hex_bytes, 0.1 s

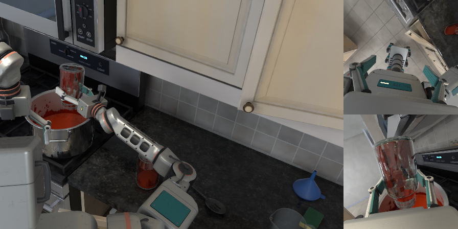R -328 874 1267, -72 -1 69, 68 21 71, 95. L -363 747 790, 0 100 0, 98 0 18, 144. Camera 2115, 6 60 79, 99 -10 0

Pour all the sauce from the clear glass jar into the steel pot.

7FD7F57FD8008017D37A8800800800800800800000
